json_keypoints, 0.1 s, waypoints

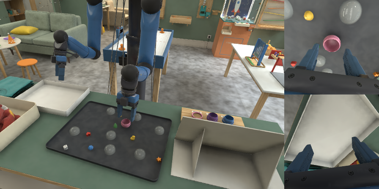R 478 -145 134, 31 5 -95, 39 90 18, 94. L 474 342 66, 18 3 -98, -17 99 0, 60. Base. Camera 994 745 625, -71 -44 -55, -55 84 4
{"right": {"points": [441.1, -151.5, 248.4, 455.4, -196.4, 124.2, 500.4, -93.6, 144.5]}, "left": {"points": [452.6, 338.2, 183.7, 466.8, 381.2, 65.7, 480.5, 302.6, 65.6]}, "base": [0.0, 0.0, 0.000]}

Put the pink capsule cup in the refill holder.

{"right": {"points": [441.7, -152.7, 249.2, 455.2, -197.1, 124.8, 500.4, -94.4, 145.2]}, "left": {"points": [452.6, 338.4, 169.5, 467.1, 381.1, 51.4, 480.8, 302.5, 51.6]}, "base": [0.5, 0.0, 0.000]}
